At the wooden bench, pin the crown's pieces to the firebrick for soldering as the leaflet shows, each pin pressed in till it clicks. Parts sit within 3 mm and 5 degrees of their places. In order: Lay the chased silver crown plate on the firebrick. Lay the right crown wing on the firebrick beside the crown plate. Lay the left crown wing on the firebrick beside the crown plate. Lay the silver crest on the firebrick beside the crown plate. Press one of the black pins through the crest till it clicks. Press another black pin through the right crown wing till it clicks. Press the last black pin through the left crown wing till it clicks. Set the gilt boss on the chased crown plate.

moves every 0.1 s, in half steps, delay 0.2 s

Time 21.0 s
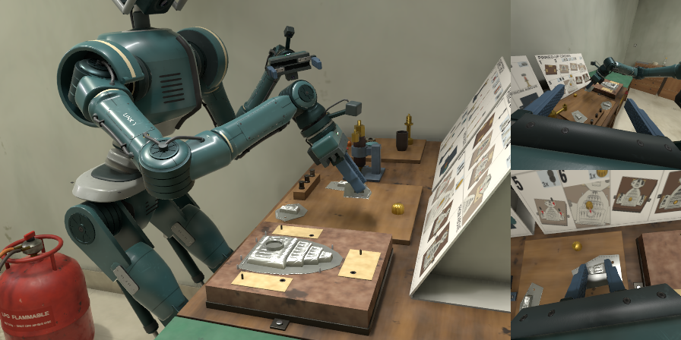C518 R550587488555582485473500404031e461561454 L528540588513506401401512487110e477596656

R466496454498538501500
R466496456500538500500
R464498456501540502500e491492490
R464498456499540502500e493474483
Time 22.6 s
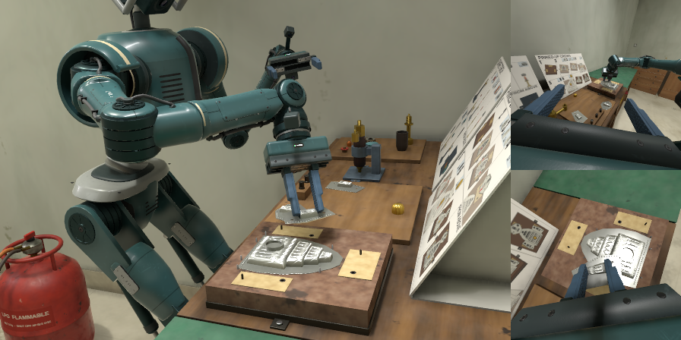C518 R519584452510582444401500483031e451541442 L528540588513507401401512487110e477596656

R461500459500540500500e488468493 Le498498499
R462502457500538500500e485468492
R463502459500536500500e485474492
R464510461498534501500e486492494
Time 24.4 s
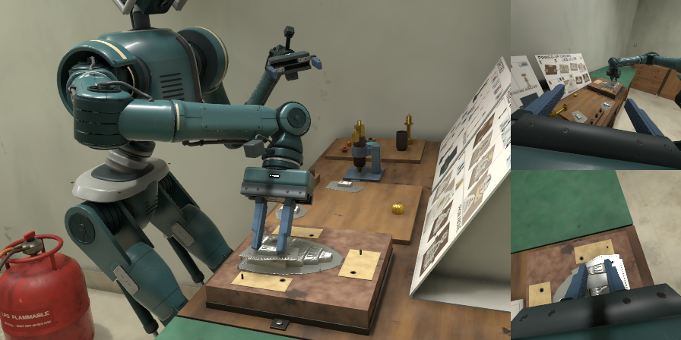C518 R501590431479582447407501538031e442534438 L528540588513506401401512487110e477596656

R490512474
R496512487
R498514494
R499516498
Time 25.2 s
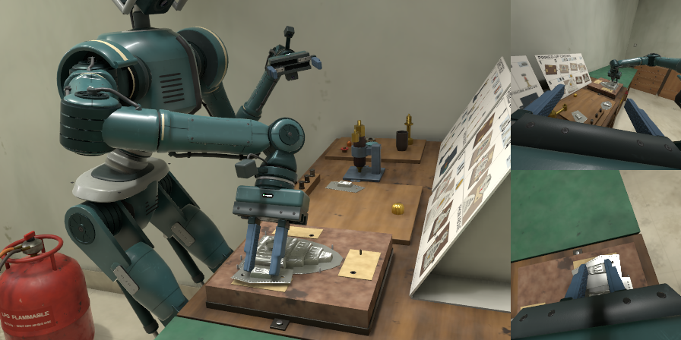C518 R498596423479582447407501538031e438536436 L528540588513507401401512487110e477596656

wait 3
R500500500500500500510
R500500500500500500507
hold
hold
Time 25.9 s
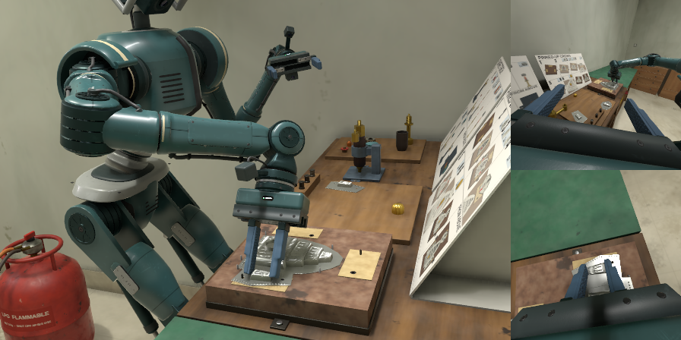C518 R498596423479582447407501538032e438536436 L528540588513507401401512487110e477596656

R501490502500498500500
R501474502
R505460511500492500500
R513460523498480501500
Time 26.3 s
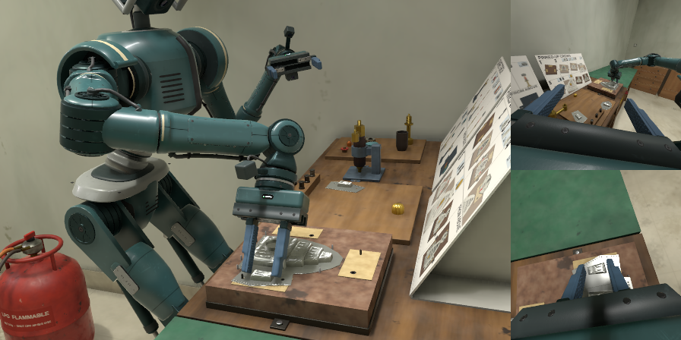C518 R498595423480582447407501537038e438536436 L528540588513507401401512487110e477596656

R521468536498470501500
R524478541499464502500
R526488547501460502500e506488500
R527494548498460501500
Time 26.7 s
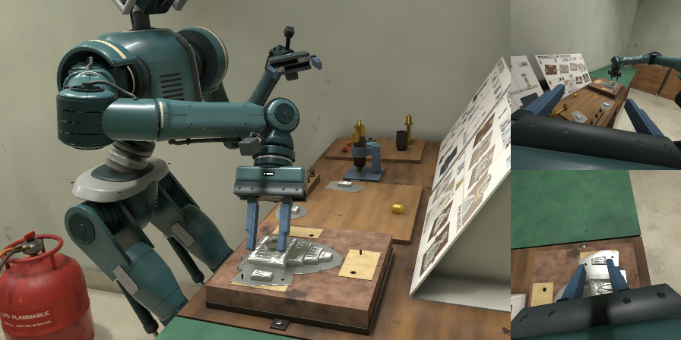C518 R501587428488582444402501522038e437533436 L528540588513506401401512487110e477596656

R527498548498460499500
R526502547500460500500
R527504548500460500500
R527504548498460501500
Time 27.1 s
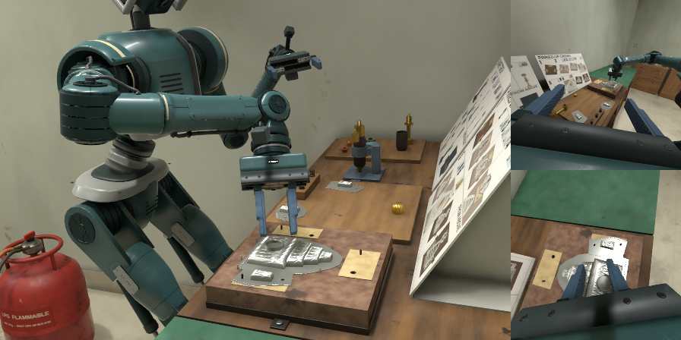C518 R507586438505581441400501493038e438532436 L528540588513507401401512487110e477596656

R527504548498460499500
R527504550499462498500
R525504551500462500500
R525504551500460500500e511496503
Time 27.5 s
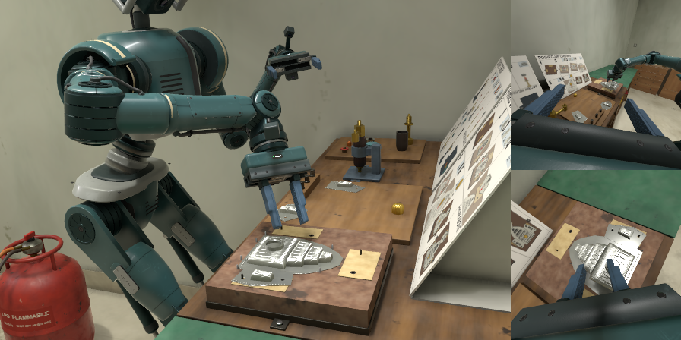C518 R513587448521580444406500465038e440532437 L528540588513507401401512487110e477596656

R525504551499460498500e507494502
R528502552499460498500
R526502553499460498500
R525502551499460498500
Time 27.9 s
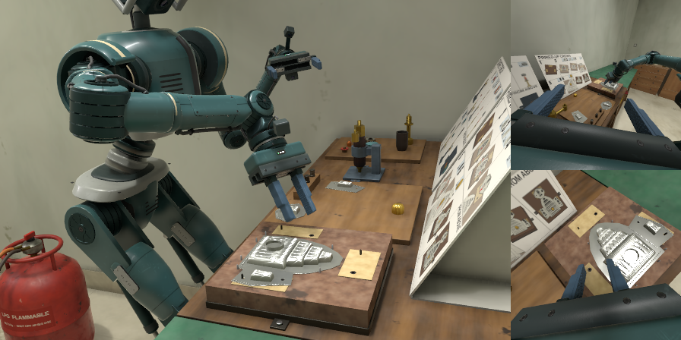C518 R518588459537579452420500440038e442531437 L528540588513507401401512487110e477596656

R526502553499460498500
R524504553499460498500
R524504553499460498500
R523504552499460498500e509496504
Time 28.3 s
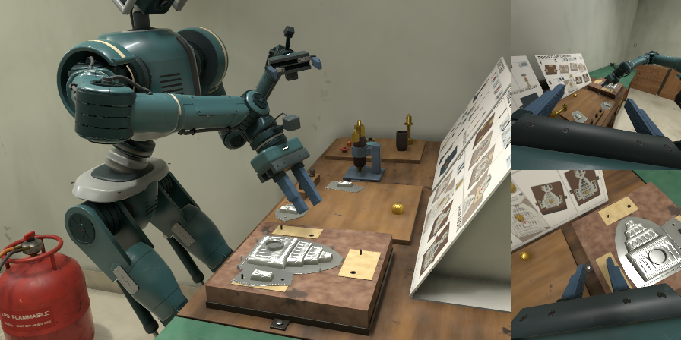C518 R524588470550579464441500419038e444532438 L528540588513507401401512487110e478596656

R524502553499460498500e512494505
R522502554501460498500e512496505
R522504554501460498500
R522502554501462498500
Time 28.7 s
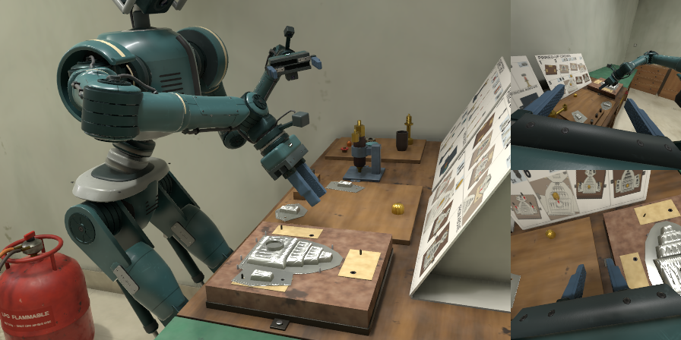C518 R529589482559578479466500406038e446532439 L528540588513507401401512487110e477596656

R522502554499462498500
R523502556499460498500
R520504555501460498500
R518504555501460498500
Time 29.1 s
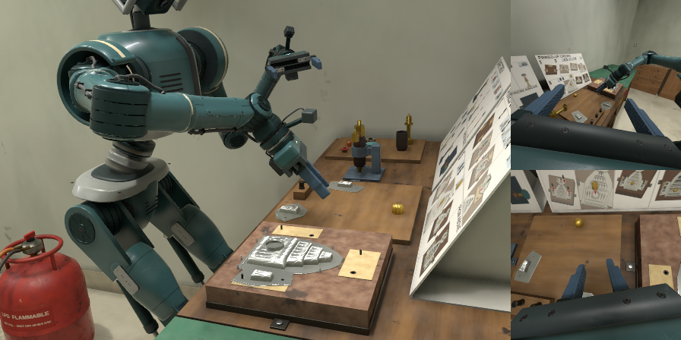C518 R533589493564577496494500400038e449532440 L528540588513507401401512487110e477596656

R520504555501460498500e522492510
R520502555502460499500e526488511
R518502555502460499500e527488515 Le498498501
R518502553501460498500e525492516
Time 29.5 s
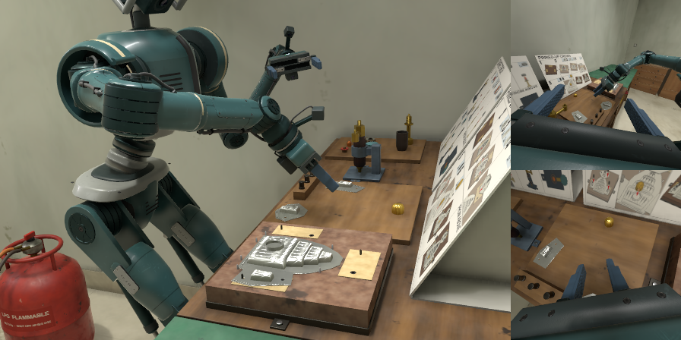C518 R538590504563576515523500403038e453532442 L528540588513507401401512487110e477596656

R518502553501460498500e530490518 Le503502503
R516504556501460498500e531490520
R516502556501460498500
R516506556502460499500
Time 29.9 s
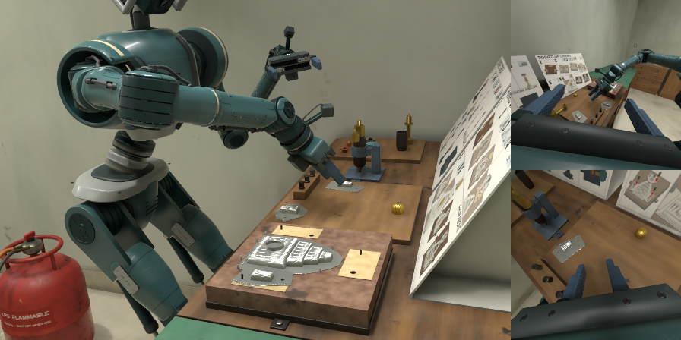C518 R542590516557575533550500413038e459530445 L528540588513507401401512487110e477596657

R518506555502460499500
R518508555501462498500
R516508554501464498500
R514512548502468499500
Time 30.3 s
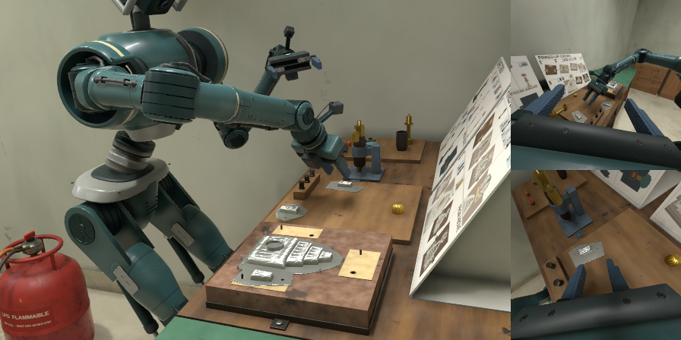C518 R546592527546574549572501431038e466530451 L528540588513507401401512487110e478596657

R513514538502478499500
R510516526501488498500
R506512515
hold
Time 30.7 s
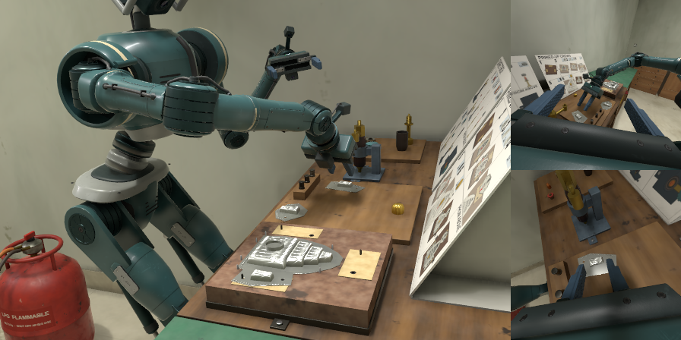C518 R549594537536573558584501446038e473536457 L528540588513507401401512487110e478596657

hold
hold
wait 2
R504510507500500500512
R508518514500502500500
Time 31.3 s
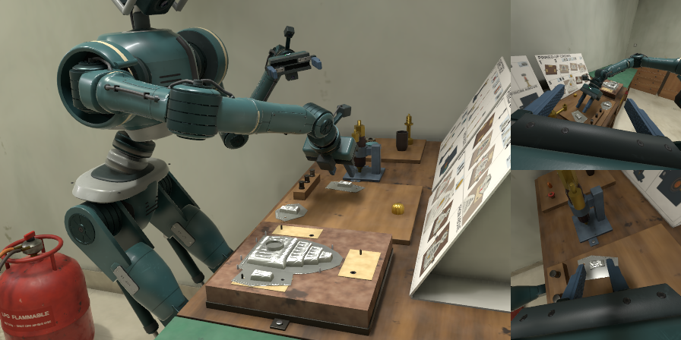C518 R549595538536573558585500447038e474538458 L528540588513507401401512487110e478596657

R512526519
R511526518
R508526512
R504520507498502501500
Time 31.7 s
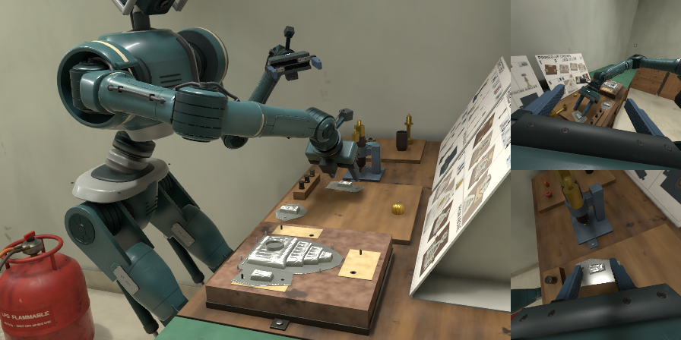C518 R551599541537573558584500447050e476540461 L528540588513507401401512487110e478596657

R501514504
hold
R500502500
hold
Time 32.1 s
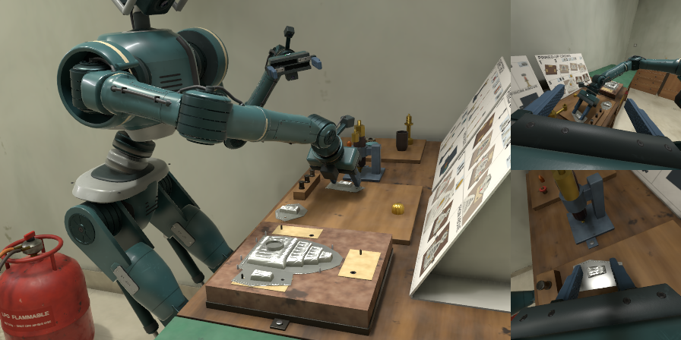C518 R552603542537574557584500446050e478542463 L528540588513507401401512487110e478596657

hold
R500500500500500500460
R500500500500500500460
R500500500500500500460
R500500500500500500463
hold
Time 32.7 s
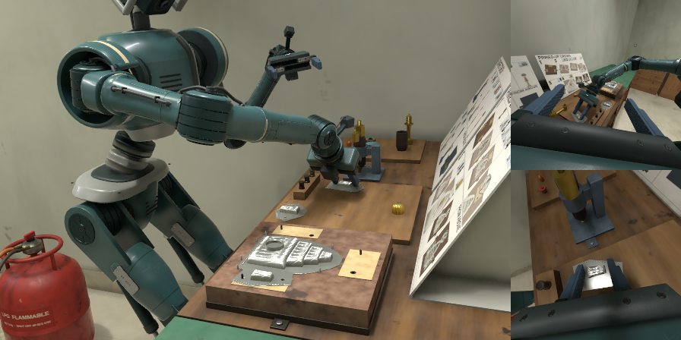C518 R552603542537574557584500446037e478542463 L528540588513507401401512487110e478596657

hold
R500492500
R499476498
R497458488
R490444472502498499500e482468474
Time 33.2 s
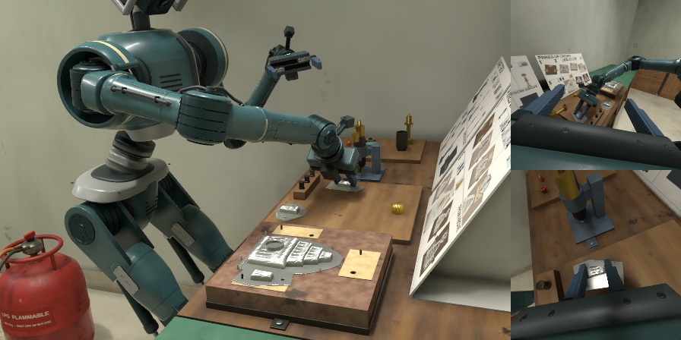C518 R552603542537574557584500446031e478541463 L528540588513507401401512487110e478596657

R479446450501496502500
R467458428500494500500
R458474412500494500500
R457486404502494499500
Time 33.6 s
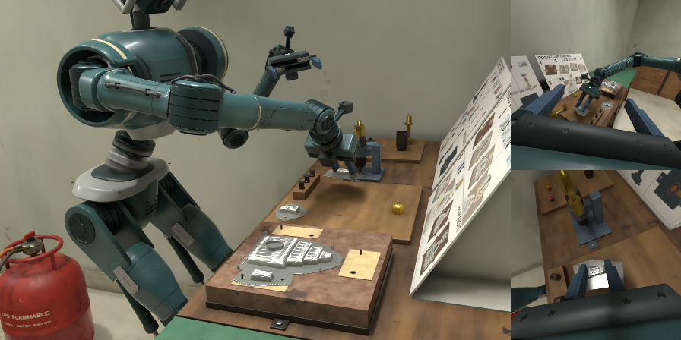C518 R550592537536573558585500447031e474536458 L528540588513506401401512487110e477596657

R457494404501494502500
R455496403501494502500
R456494405500494500500
R457496404500494500500
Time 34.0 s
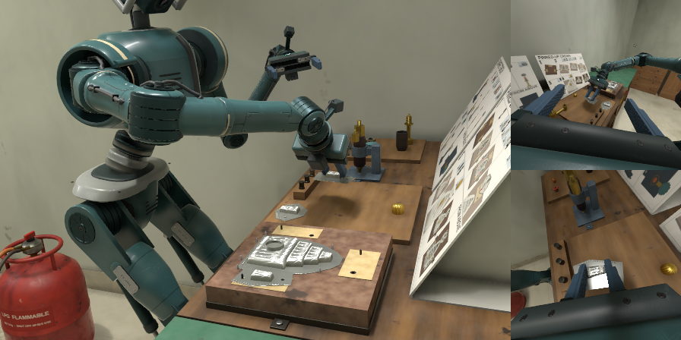C518 R541589517534573559587500450031e459536446 L528540588513506401401512487110e477596656

R457498404500494500500
R457496402500494500500e437498477
R455496403500494500500e440492480
R457494404500494500500
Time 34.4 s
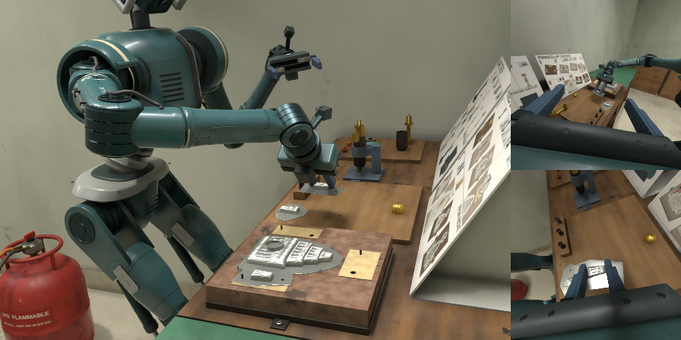C518 R531588497532573560589500454031e444538438 L528540588513506401401512487110e477596656

R458496406501494502500
R457496404501494502500
R459498408500494500500
R463498415500494500500
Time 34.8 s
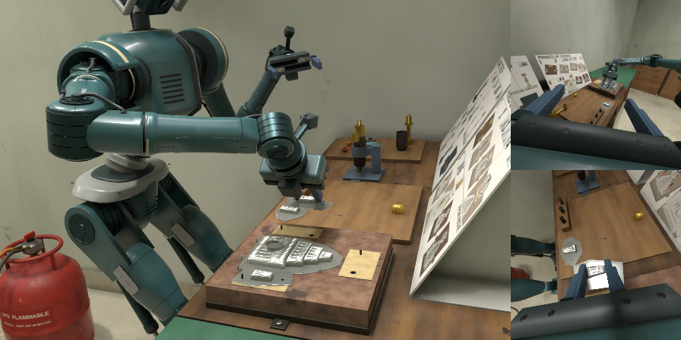C518 R522587477529573562591499458031e432537435 L528540588513506401401512487110e478596657

R469504428
R477514448500496500500
R486518475
R497518497
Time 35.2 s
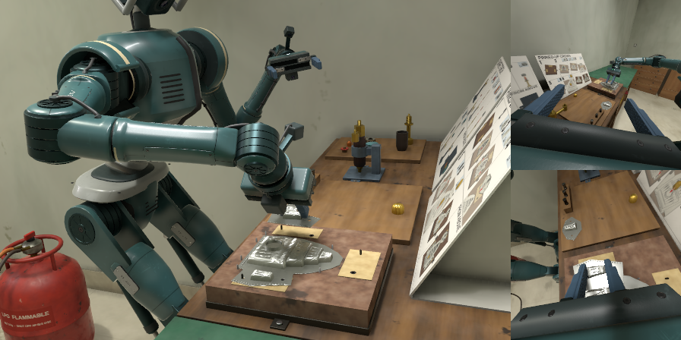C518 R514587459527573563592500461031e425537434 L528540588513507401401512487110e478596657

R502512508
hold
hold
hold
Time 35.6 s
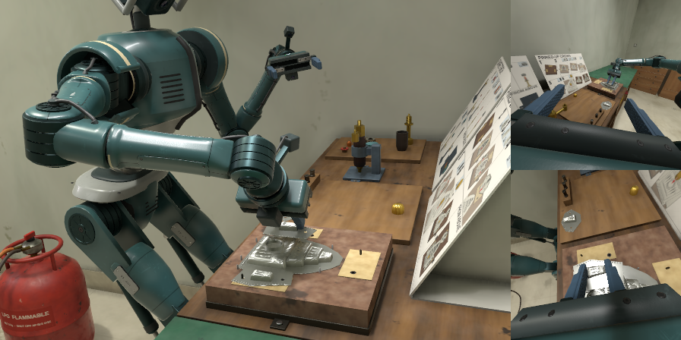C518 R512590457526573563593500462031e425538434 L528540588513507401401512487110e478596657

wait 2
R506502515
R511504530
R514508540
R513508538
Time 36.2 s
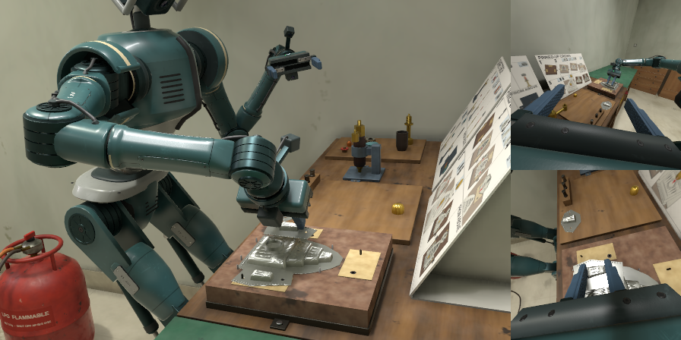C518 R513590458526573563592499462031e425538434 L528540588513507401401512487110e478596657

R510510528e509498502
R506510515498500499500e506494500
R504512505
R501516502
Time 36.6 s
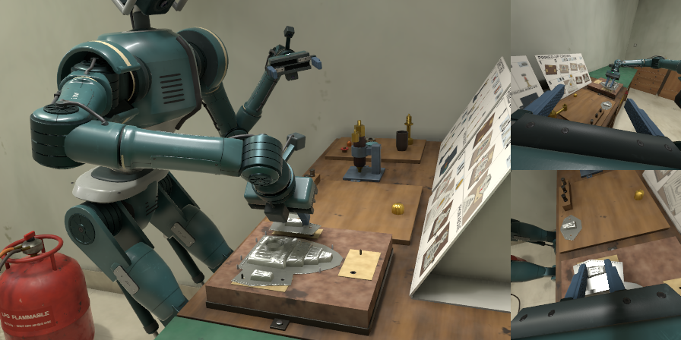C518 R515592465526573563593500462031e427539434 L528540588513507401401512487110e478596657

R500516500
R499514498
hold
hold
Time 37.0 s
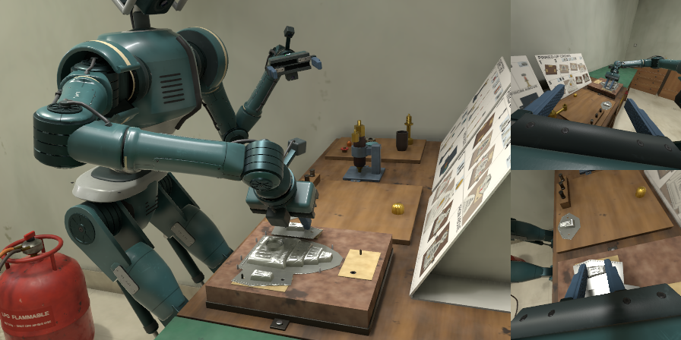C518 R516595466527574562593499462031e428539435 L528540588513507401401512487110e477596657

hold
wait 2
R500500500500500500510
R500500500500500500507
hold
